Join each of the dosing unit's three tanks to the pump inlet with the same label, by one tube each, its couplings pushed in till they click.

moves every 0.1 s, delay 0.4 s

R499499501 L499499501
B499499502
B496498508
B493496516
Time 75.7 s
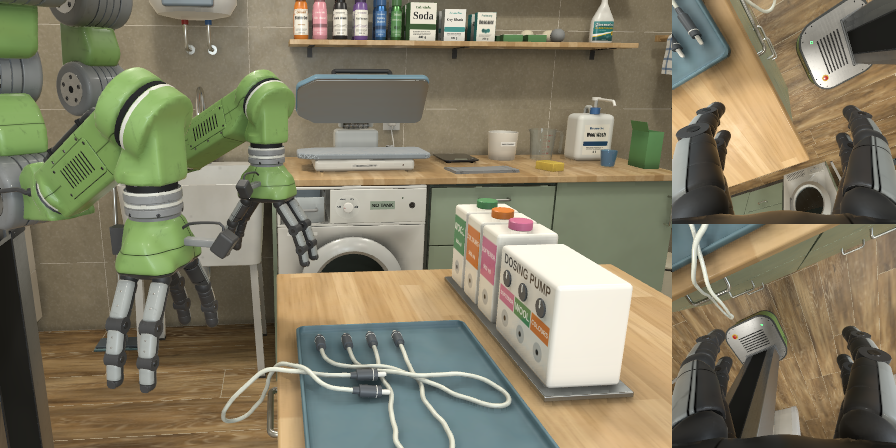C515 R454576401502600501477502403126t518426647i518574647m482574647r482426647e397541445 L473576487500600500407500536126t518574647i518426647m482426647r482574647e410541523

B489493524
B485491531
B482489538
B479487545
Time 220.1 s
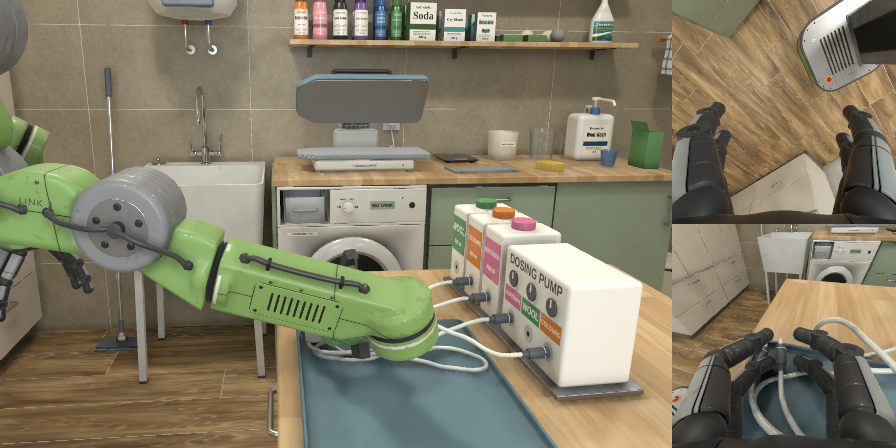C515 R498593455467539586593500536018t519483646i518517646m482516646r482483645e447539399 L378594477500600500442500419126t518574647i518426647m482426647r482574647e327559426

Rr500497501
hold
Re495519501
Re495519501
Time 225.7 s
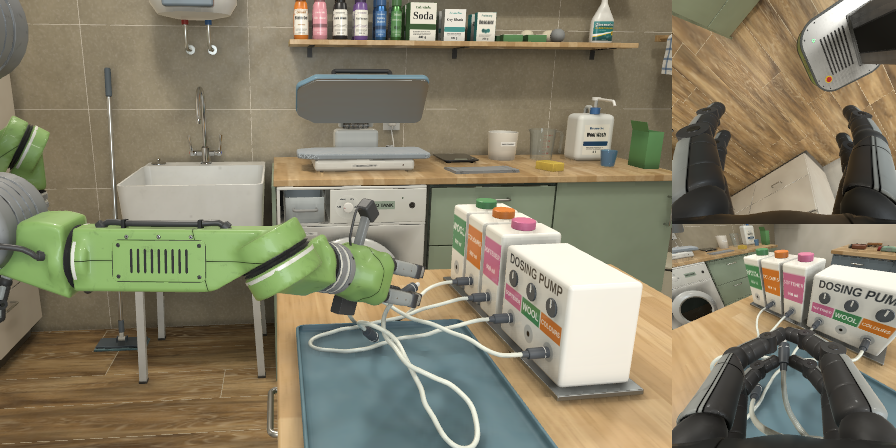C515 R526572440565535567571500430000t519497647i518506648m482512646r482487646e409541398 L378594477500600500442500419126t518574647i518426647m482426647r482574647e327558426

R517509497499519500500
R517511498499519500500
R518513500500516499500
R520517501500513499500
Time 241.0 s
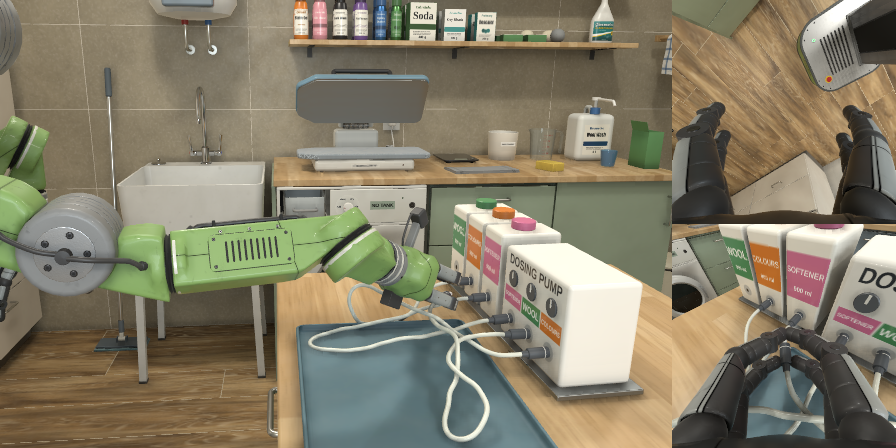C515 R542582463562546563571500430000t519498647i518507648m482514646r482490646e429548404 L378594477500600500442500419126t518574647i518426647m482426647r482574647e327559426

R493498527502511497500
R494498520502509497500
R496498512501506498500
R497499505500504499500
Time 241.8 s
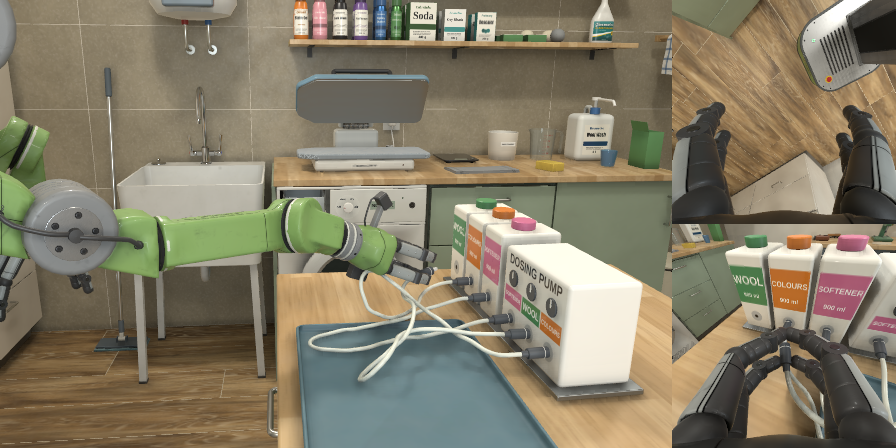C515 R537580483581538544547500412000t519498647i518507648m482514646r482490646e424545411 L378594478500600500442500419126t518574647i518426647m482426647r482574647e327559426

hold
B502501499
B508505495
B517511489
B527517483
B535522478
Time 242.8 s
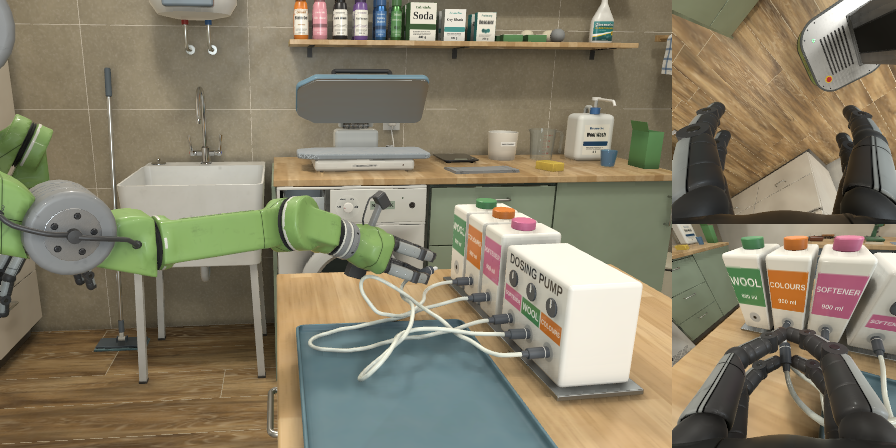C515 R537580483583538541544501410000t519498647i518507648m482514646r482490646e421546416 L377593483500600500439500421126t518574647i518426647m482426647r482574647e325559434

B558534464
B557534464
B556534465
B553532467
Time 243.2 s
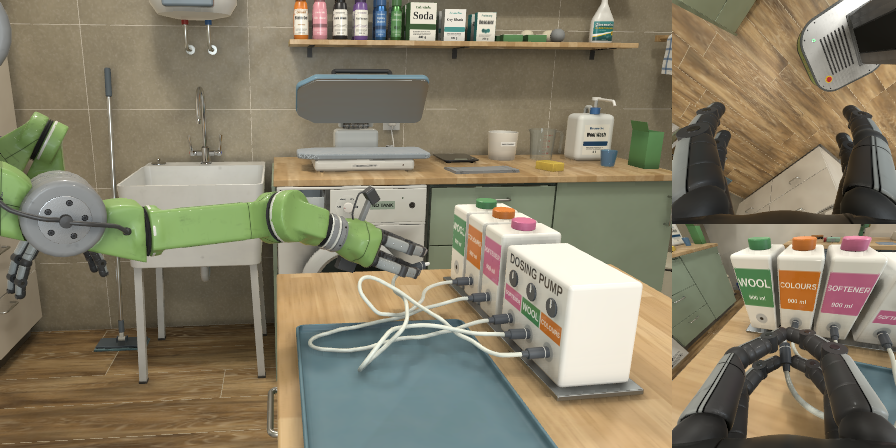C515 R534580489586538533536500407000t519498647i518507648m482514646r482490646e413546432 L375594503500600500432500426126t518574647i518426647m482426647r482574647e319559458

B549530469
B543526473
B536522478
B528517483
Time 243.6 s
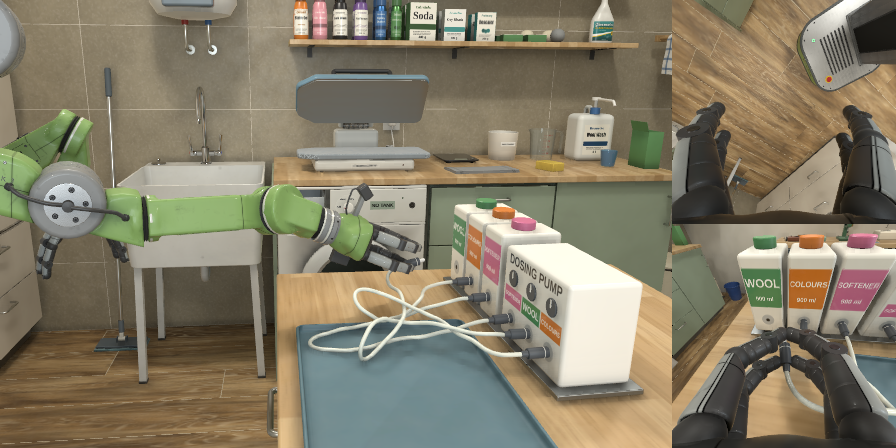C515 R533580496589538524525500403000t519498647i518507648m482514646r482490646e407545451 L376594527500600500425500434126t518574647i518426647m482426647r482574647e315559487

B519511488
B509506494
hold
hold
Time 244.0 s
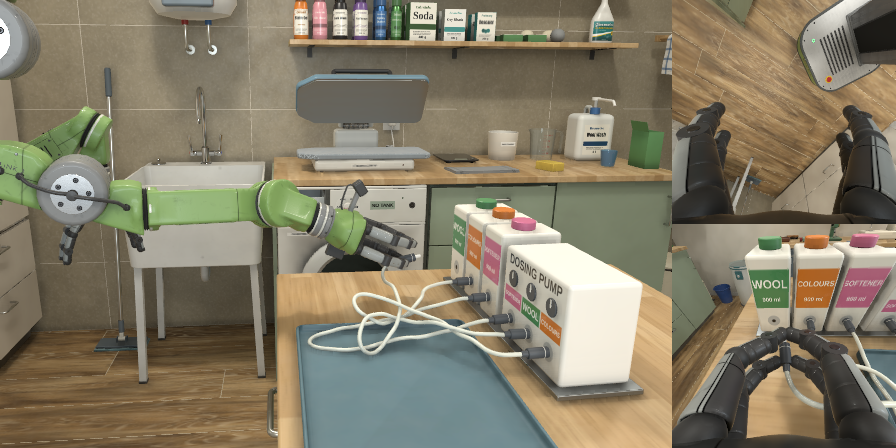C515 R532580502591538516517500402000t519498647i518507648m482514646r482490646e402545467 L378594545500600500420500440126t518574647i518426647m482426647r482574647e314558510

hold
hold
hold
hold
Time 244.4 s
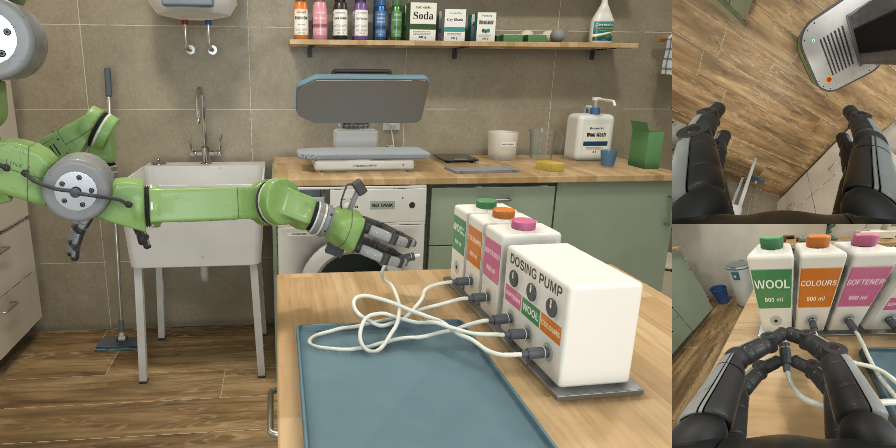C515 R532580503591538514515500401000t519498647i518507648m482514646r482490646e401545471 L379594549500600500418500442126t518574647i518426647m482426647r482574647e314558516

hold
hold
hold
hold
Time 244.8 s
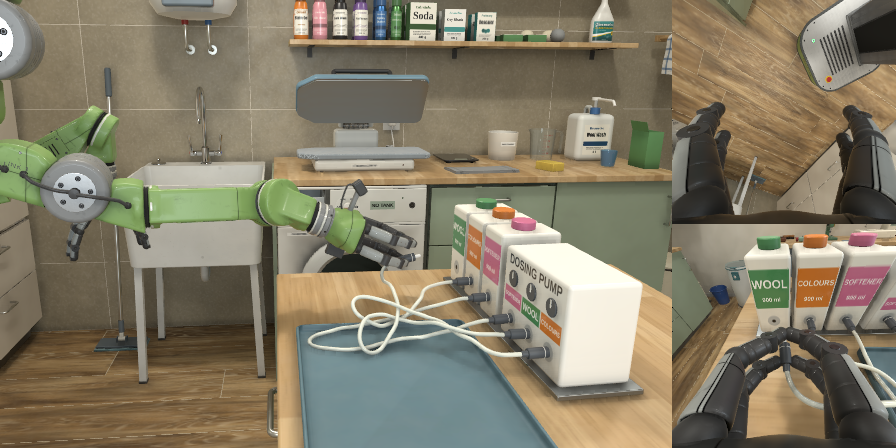C515 R532580502591538514515500401000t519498647i518507648m482514646r482490646e401546471 L379594549500600500418500442126t518574647i518426647m482426647r482574647e314559517

hold
hold
hold
hold
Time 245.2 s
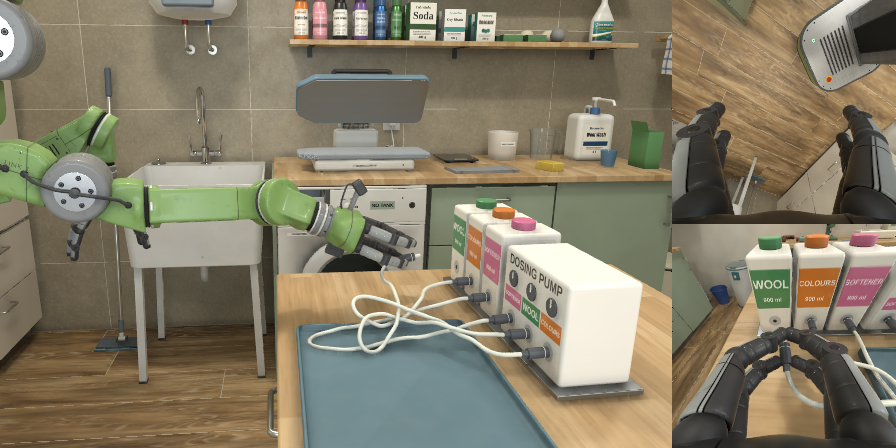C515 R532580502591538514515500401000t519498647i518507648m482514646r482490646e401545471 L379594549500600500418500442126t518574647i518426647m482426647r482574647e314559517

R499499500
R502501502
R506503505500501499500
R512507508500502499500
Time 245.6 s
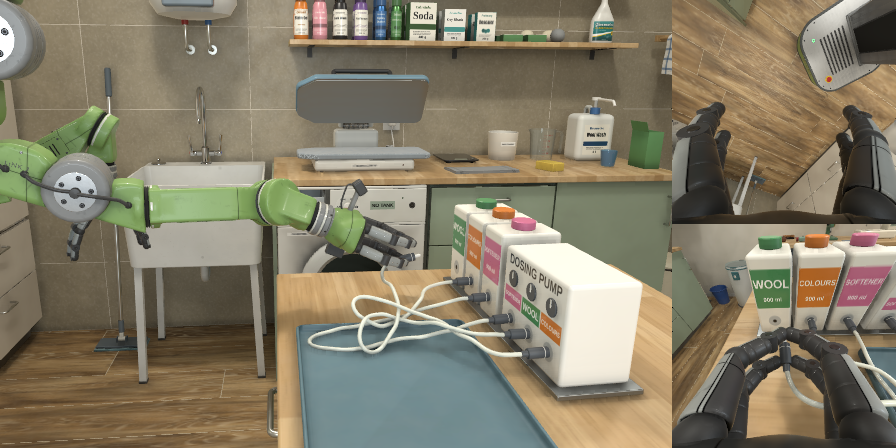C515 R532580502591538514515500401000t519498647i518507648m482514646r482490646e401545471 L379594549500600500418500442126t518574647i518426647m482426647r482574647e314559517

R517510511500503499500
R519511512500504498500
R518510511501503498500
R517507509501502499500
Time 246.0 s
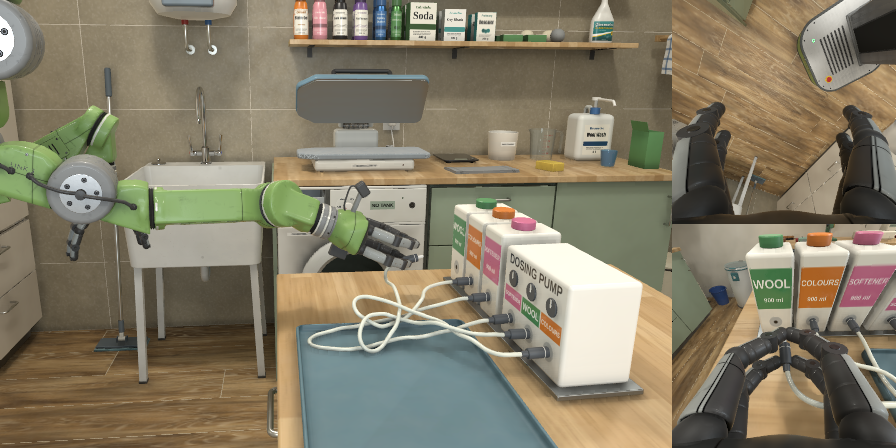C515 R534582504592537513514500401000t519498647i518507648m482514646r482490646e403546472 L379594549500600500418500442126t518574647i518426647m482426647r482574647e314559517

R515505506500502499500
R512503504500501499500
R508501502
R504499500
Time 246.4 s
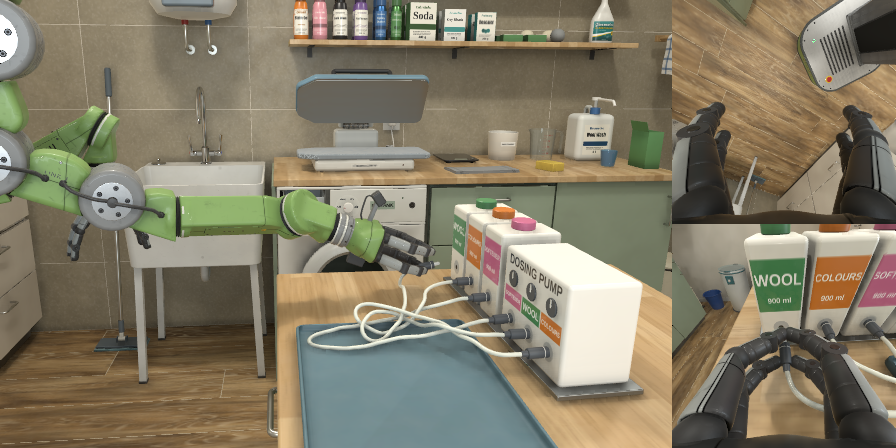C515 R543587509593535509510500400000t519498647i518507648m482514646r482490646e412550476 L379594549500600500418500442126t518574647i518426647m482426647r482574647e314559517

hold
R499499499
hold
hold
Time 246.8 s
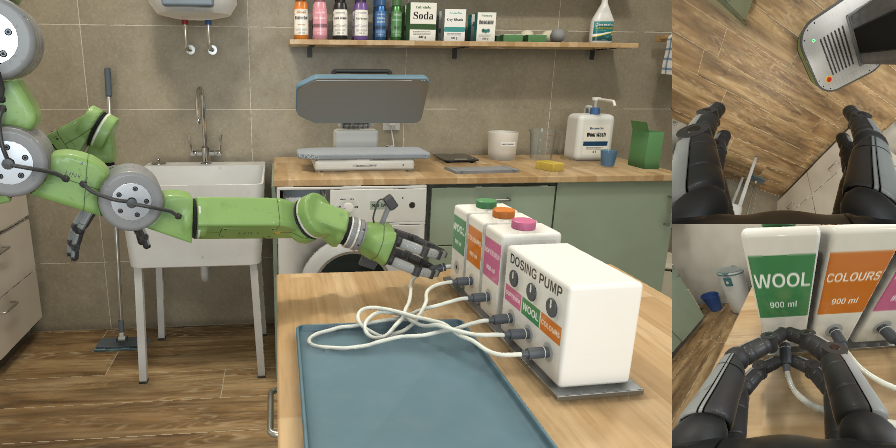C515 R548588511594534508509500400000t519498647i518507648m482514646r482490646e418551479 L379594549500600500418500442126t518574647i518426647m482426647r482574647e314559517

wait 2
R501500500500499499500
R504500500
R505499500500499499500
R505498500500500498500
R502497500500500497500
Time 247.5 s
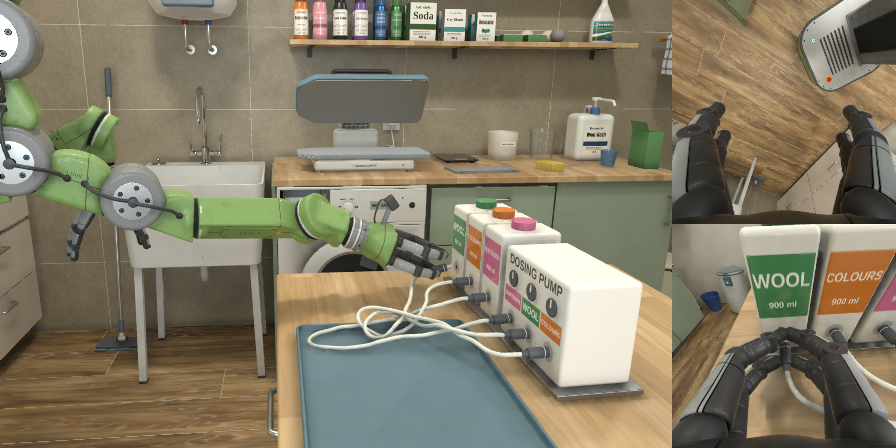C515 R548588511594534509509500400000t519498647i518507648m482514646r482490646e419551479 L379594549500600500418500442126t518574647i518426647m482426647r482574647e314559517

R501496501501500496500
hold
R500496501500500498500
hold
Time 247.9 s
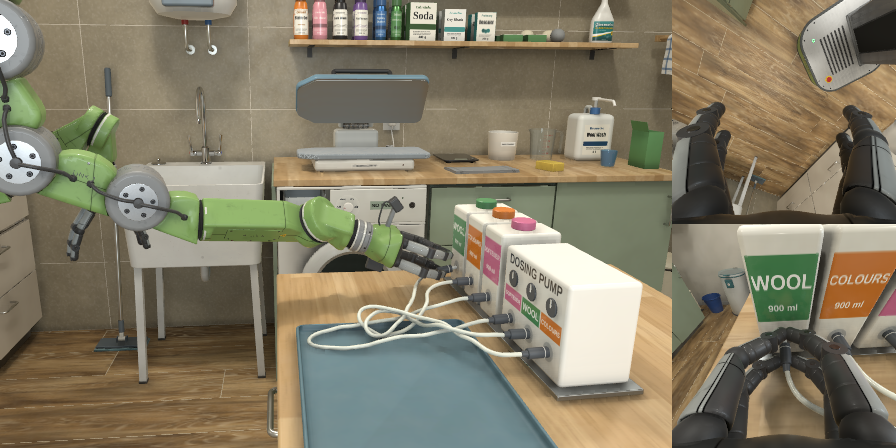C515 R551589511594532509510500400000t519498647i518507648m482514646r482490645e421551479 L379594549500600500418500442126t518574647i518426647m482426647r482574647e314559517

hold
R500495500t500524486i500465478m500470484r500530483
R500494500t500527482i500462473m500465480r500534479
R501495500i500461472m500465479r500535478
